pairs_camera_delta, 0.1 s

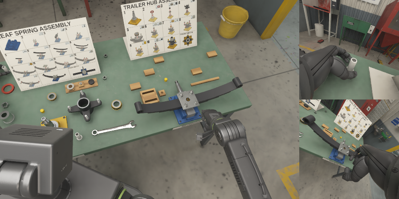R 207 97 818, -4 48 88, -5 -88 48, 13, tips 14 21 90, 14 58 92, 6 36 62, -8 34 55, -18 33 50. L -784 -161 1164, 51 -27 82, 77 57 -29, 36, tips 13 -15 104, 20 -63 106, 5 -63 105, -8 -34 56, -18 -33 50. Base. Camera 988, 3 -48 -88

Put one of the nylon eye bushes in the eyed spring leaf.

R: position x=+0 y=+0 z=+0 grip=+1 thumb thumb_x=+0 thumb_y=+0 thumb_z=+0 index index_x=+0 index_y=+0 index_z=+0 middle middle_x=+0 middle_y=+0 middle_z=-1 ring ring_x=+0 ring_y=+0 ring_z=+0 little little_x=+0 little_y=+0 little_z=+0 | L: position x=+0 y=+1 z=+3 rotation rx=+0.0 ry=-0.1 rz=+0.0 thumb thumb_x=+0 thumb_y=+0 thumb_z=+0 middle middle_x=+0 middle_y=-1 middle_z=+0 ring ring_x=+0 ring_y=+0 ring_z=-1 little little_x=+0 little_y=+0 little_z=+1 | base forward=+0 left=+0 turn_left=+0.0
